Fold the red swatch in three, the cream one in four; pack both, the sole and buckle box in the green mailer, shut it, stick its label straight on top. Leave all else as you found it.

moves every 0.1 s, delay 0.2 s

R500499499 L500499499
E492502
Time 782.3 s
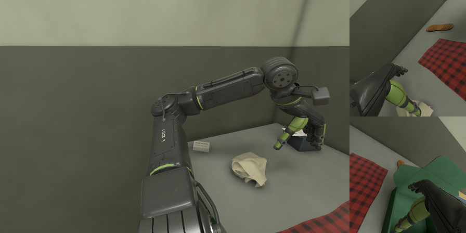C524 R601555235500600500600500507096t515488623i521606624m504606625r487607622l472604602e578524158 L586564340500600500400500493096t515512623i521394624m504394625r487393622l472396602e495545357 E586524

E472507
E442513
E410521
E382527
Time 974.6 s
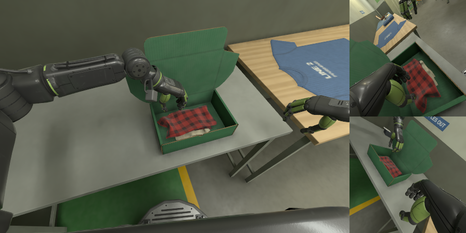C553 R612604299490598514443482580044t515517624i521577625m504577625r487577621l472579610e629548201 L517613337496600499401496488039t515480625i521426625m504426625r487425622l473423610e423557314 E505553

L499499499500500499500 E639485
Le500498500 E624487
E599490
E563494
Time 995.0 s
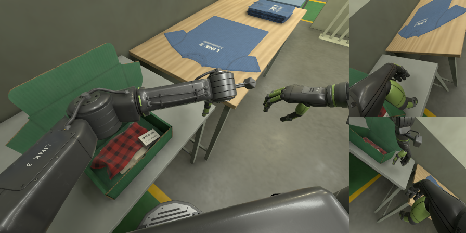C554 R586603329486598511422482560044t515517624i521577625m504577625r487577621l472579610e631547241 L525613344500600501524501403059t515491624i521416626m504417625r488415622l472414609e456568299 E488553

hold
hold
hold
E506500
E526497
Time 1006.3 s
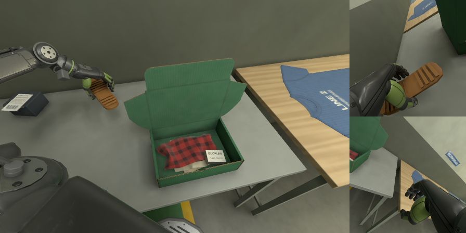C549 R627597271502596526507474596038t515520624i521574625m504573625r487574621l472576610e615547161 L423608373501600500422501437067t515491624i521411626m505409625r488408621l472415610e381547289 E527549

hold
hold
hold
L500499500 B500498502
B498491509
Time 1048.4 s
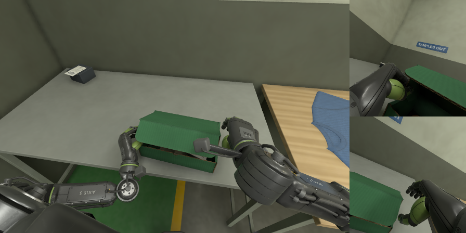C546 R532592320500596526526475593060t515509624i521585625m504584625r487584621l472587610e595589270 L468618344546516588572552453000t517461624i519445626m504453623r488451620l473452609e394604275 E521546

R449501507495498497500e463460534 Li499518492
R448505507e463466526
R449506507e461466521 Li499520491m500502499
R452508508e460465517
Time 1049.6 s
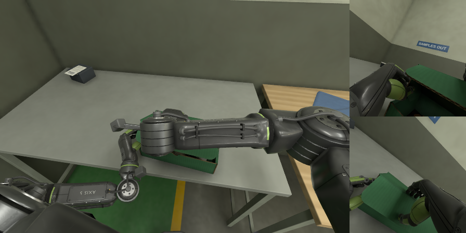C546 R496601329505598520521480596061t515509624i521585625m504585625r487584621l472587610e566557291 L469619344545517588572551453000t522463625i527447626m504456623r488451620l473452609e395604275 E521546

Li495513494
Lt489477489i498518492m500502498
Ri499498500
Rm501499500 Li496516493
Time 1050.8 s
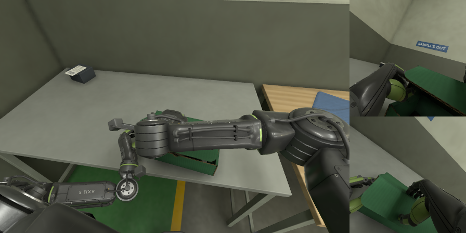C546 R496602328506598520527479594060t515509624i521584625m504585625r487584621l472587610e563558291 L468618342546517587571552452004t522467625i527443626m504454622r488448620l472449609e394603275 E521546

L480494473t495517499i496477498m500479502r500478501l499476501
R500499498 L471492478500501503500t494507499i496492499m500485502r500489501l500488500
Rm499498499 L464491493499505508500t495513499i496489500m500481502r500487501l500486500
L467489516497509516500t497515500i497487501m500480502r500485501l500484500
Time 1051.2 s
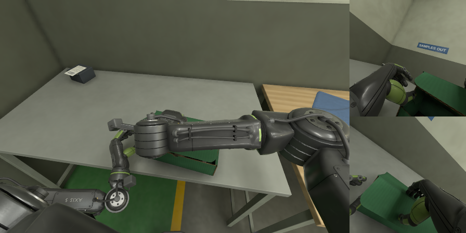C546 R496602328506598520527479594060t515509624i521584625m504584626r487584621l472587610e563559291 L460616334546518587570553451034t518480624i524426625m504435624r488431621l471429610e387595272 E521546

Ri500499500 L478488540495514525500t499513500m500482501l500484500
L486487553493516530500m500490500r500488500l502492500
L488486557493516532500l502497500
L490487555494518531500t500508500i499492499m500491500r500489499l501491497
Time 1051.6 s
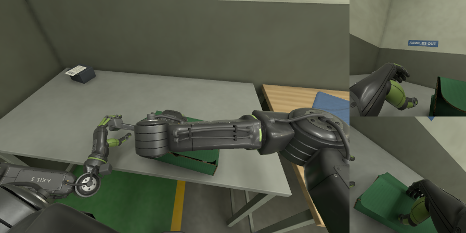C546 R496602328506598520527479594059t515509624i521583625m503583625r487584621l472587610e563559291 L449612351552545572532568434064t515493624i522414626m504414625r488415622l472413610e378563281 E521546

Ri500500501m500499501 L494491551494520530500t500513500i500487499m500487500r500486500l500490496
Rm501500501 L500496545495522528500
L503501534496520522500i500494500r500494500l499494497
L502503516497511512500m500498500
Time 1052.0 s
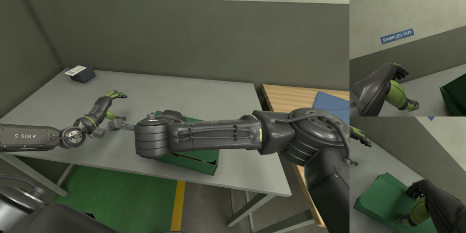C546 R496602328506598520527479594059t515509624i521584626m504584625r487584621l472587610e563558291 L447611370548570554485567427087t515504624i521402625m504403626r488402622l473405607e378550283 E521546

L501501503499503504500
Ri501500499
hold
hold
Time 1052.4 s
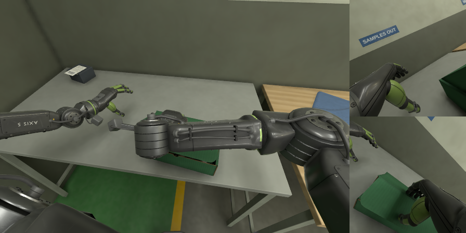C546 R496602328506598520527479594059t515509624i521584626m504584626r487584621l472587610e563558291 L447612374545576547471562427091t515506624i521400625m504401626r488400622l473404606e378553283 E521546

hold
Ri499500500
hold
L502499499
Rm499500499
hold
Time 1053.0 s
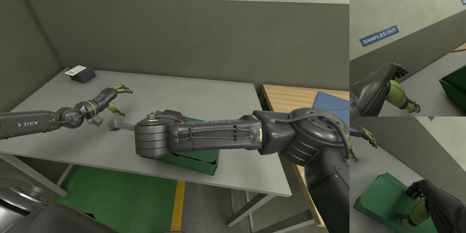C546 R496602328506598520527479594060t515509624i521584625m504584626r487584621l472587610e563558291 L447612374545576547471562427091t515506624i521400625m504401626r488400622l473404606e378553283 E521546

hold
L508502500500503503500
L516505501499507505500
L521505501499508504500e502529500
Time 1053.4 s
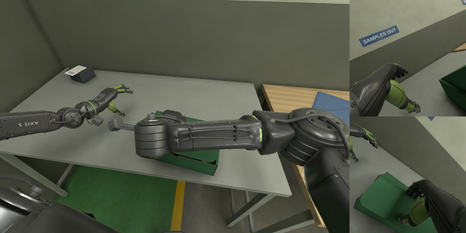C546 R496602328506598520527479594060t515509624i521584625m503584625r487584621l472587610e563559291 L448613375544577547469562428091t515506624i521400625m504401626r488400622l473404606e379555283 E521546

L515503500499505502500e502534495
Ri501500500 L503503499499501502500e501534490
Rm501500501 L500503499500501503500e502528490
L505501500500503503500e505524496
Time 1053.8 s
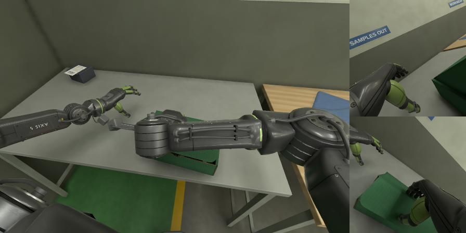C546 R496601328506598520527479594060t515509624i521584625m503584625r487584621l472587610e563558291 L453615375544580541460559429090t515506624i521400625m504401626r488400622l473404606e379568281 E521546

L509501500500504502500e506521500
Ri499500500 L510501500500504502500e506516502
L510502499499503503500e506514503
L509502500500503503500e506513503
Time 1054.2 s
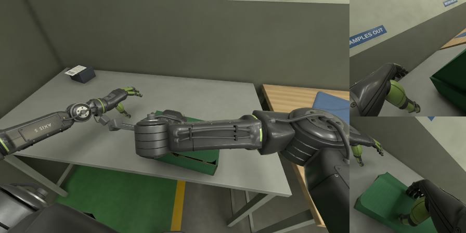C546 R496602328506598520527479594060t515509624i521585625m504584625r487584621l472587610e563558291 L455617376543581539454557432090t515506624i521400625m504401626r488400622l473404606e381576281 E521546

L508503500500503502500e506511504
L514505501499506504500
Rm499500500 L528513503497513509500
L538518505497517512500
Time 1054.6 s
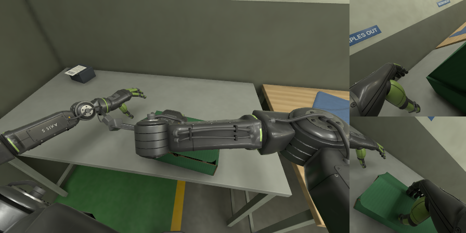C546 R496602328506598520527479594060t515509624i521585625m504584626r487584621l472587610e563558291 L461621377541585534444552435090t515506624i521400625m504401626r488400622l473404606e384581283 E521546

L542519506497519513500
L534520503498516511500
L519519498499509506500
L506517494500503503500
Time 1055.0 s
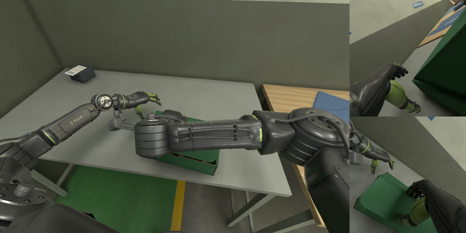C546 R496602328506598520527479594060t515509624i521585625m503585625r487584621l472587610e563558291 L476630378533592520422538451090t515506624i521400625m504401626r488400622l473404606e398592295 E521546

L500512494500501501500
L499507496
Rm501499499
hold
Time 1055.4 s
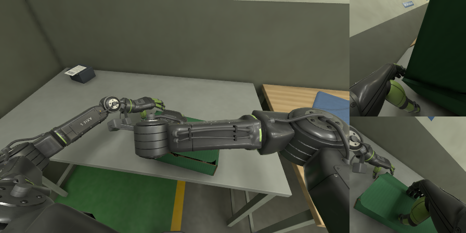C546 R496602328506598520527479594060t515509624i521585625m503585626r487584621l472587610e563558291 L476635377532593520421537452090t515506624i521400625m504401626r488400622l473404606e400595295 E521546

hold
hold
hold
Rm500500501
L500498499
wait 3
R501501499504501499500
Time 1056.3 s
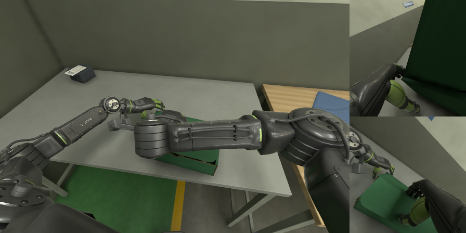C546 R496602328506598520527479594060t515509624i521585625m504584625r487584621l472587610e563558291 L476635377532593520421537452090t515506624i521400625m504401626r488400622l473404606e400595295 E521546

R501503499508501498500
R501507499514500496500e494510500 L500498498
R502510501517500495500e492523498
R503511504514501496500e495526497
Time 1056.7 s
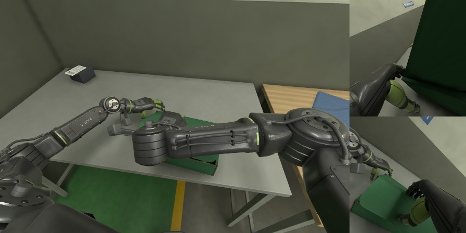C546 R496604329510593535526463589060t515509624i521585625m504584626r487584621l472587610e561560291 L476635377532593520421537452090t515506624i521400625m504401626r488400622l473404606e400595295 E521546

R504511507508501498500e499524496
R505512509e502521496
R505510510e503518496
R504507508e503516496
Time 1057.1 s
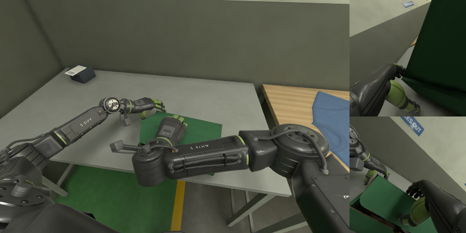C546 R497608332513589544526454585061t515508624i521585625m504584626r487584621l472587610e561570290 L476635377532593520421537452090t515506624i521400625m504401626r488400622l473404606e400595295 E521546

R503505505499500500500e502513496
R502503503t500503500m499500499
hold
hold
